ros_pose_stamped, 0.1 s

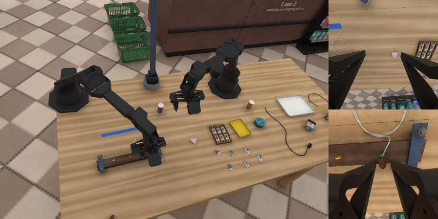R 484 -107 38, 2 1 -100, -11 99 1, 27. L 348 79 182, -1 3 -100, 1 100 3, 66. Camera 950 -243 973, -60 22 -77, 21 97 12
right_pose: {position: {x: 0.4842, y: -0.1067, z: 0.0376}, orientation: {x: -0.054, y: 0.998, z: 0.007, w: 0.008}}
right_gripper: {position: 0.0270}
left_pose: {position: {x: 0.3475, y: 0.0786, z: 0.1816}, orientation: {x: -0.003, y: -1.000, z: -0.017, w: 0.004}}
left_gripper: {position: 0.0660}

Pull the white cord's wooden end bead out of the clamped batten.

right_pose: {position: {x: 0.4832, y: -0.1078, z: 0.0336}, orientation: {x: -0.053, y: 0.999, z: 0.003, w: 0.004}}
right_gripper: {position: 0.0171}
left_pose: {position: {x: 0.3476, y: 0.0786, z: 0.1818}, orientation: {x: -0.003, y: -1.000, z: -0.017, w: 0.004}}
